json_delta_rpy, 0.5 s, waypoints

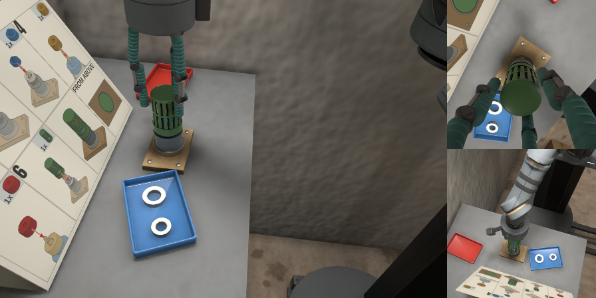R 559 -120 132, 0 0 -100, -25 -97 0, 61. Base. Camera 438 353 485, 2 -71 -70, -99 -9 7

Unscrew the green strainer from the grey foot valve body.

{"arm": {"position": {"x": 0.2, "y": 1.4, "z": -0.2}, "rotation": {"roll": 0.0, "pitch": 0.0, "yaw": -5.8}, "grip": 0.31}, "base": {"forward": 0.0, "left": 0.7, "turn_left": 0.0}}
